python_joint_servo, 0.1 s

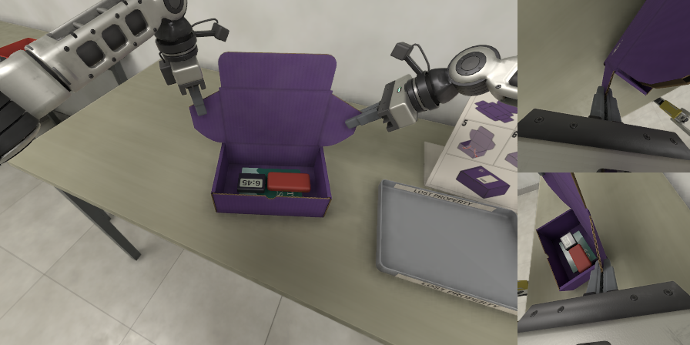R joints 85 57 -96 86 122 -45 -51, 548 -208 183, 31 63 -71, 90 -44 1, 2. L joints 78 21 -65 64 74 -97 -32, 571 130 202, 4 -10 -99, -94 -33 -1, 2. Torso joints 468. Base. Head 0 50. Camera 117 0 517, 65 0 -76, 0 -100 0
right.servo_j([1.478, 1.001, -1.668, 1.509, 2.123, -0.792, -0.898])
right.gripper.move(0.002)
left.servo_j([1.362, 0.367, -1.136, 1.121, 1.287, -1.702, -0.553])
left.gripper.move(0.002)
torso.move(0.468)
base.move(0.000, 0.000, 0.000)
head.move(0.001, 0.869)

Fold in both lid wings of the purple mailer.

right.servo_j([1.538, 1.048, -1.756, 1.659, 1.942, -0.648, -0.579])
right.gripper.move(0.000)
left.servo_j([1.356, 0.378, -1.136, 1.174, 1.282, -1.711, -0.353])
left.gripper.move(0.000)
